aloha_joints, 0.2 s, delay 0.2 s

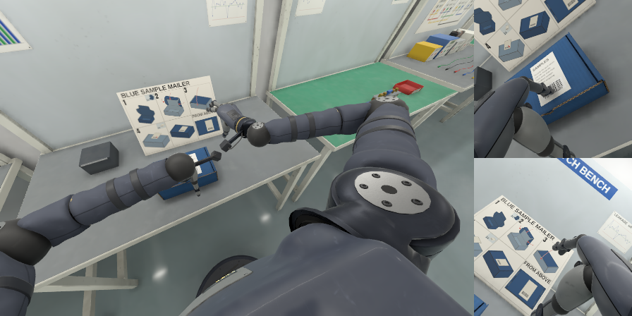R joints 71 72 -92 127 -13 -51 97, 568 -257 1027, 67 6 -74, 74 7 67, 96, tips 15 -12 123, 24 106 124, 7 106 125, -10 40 66, -21 39 60. L joints 70 9 -91 102 39 -89 87, 462 -77 894, -11 2 -99, -99 11 11, 96, tips 15 12 123, 23 -102 125, 6 -108 125, -10 -40 66, -21 -39 60. Torso joints 716. Base. Camera 113 -43 1421, 52 -35 -78, -56 -83 0
[1.223, 0.160, -1.582, 1.783, 0.686, -1.549, 1.515, 1.00, 0.015, 0.012, 0.123, 0.023, -0.102, 0.125, 0.006, -0.108, 0.125, -0.010, -0.040, 0.066, -0.021, -0.039, 0.060, 1.232, 1.257, -1.608, 2.222, -0.234, -0.895, 1.696, 1.00, 0.015, -0.012, 0.123, 0.024, 0.106, 0.124, 0.007, 0.106, 0.125, -0.010, 0.040, 0.066, -0.021, 0.039, 0.060, 0.716, 0.000, 0.000, 0.000]

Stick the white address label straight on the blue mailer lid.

[1.218, 0.162, -1.583, 1.807, 0.686, -1.566, 1.527, 1.00, 0.015, 0.012, 0.123, 0.023, -0.105, 0.124, 0.006, -0.106, 0.125, -0.010, -0.041, 0.066, -0.021, -0.039, 0.059, 1.232, 1.256, -1.608, 2.223, -0.234, -0.896, 1.696, 1.00, 0.015, -0.012, 0.123, 0.024, 0.105, 0.125, 0.007, 0.107, 0.125, -0.010, 0.040, 0.065, -0.022, 0.039, 0.059, 0.716, 0.000, 0.000, 0.000]
